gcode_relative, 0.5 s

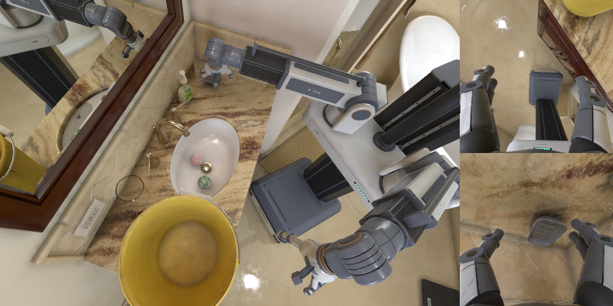R 409 -603 988, -23 -34 -91, 91 -41 -8, 109, tips 0 -63 146, 12 62 146, -12 62 146. L 549 172 1108, 13 0 -99, 0 -100 0, 126, tips 0 75 145, 12 -74 147, -12 -74 147. Camera 746 45 1736, -26 -34 -90, -89 45 9

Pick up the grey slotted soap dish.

T1 G91 G1 X-17.7 Y-74.3 Z-33.5 A-3.6 B-2.0 C-17.5 S109.0
T2 G91 G1 X-0.1 Y-0.3 Z0.1
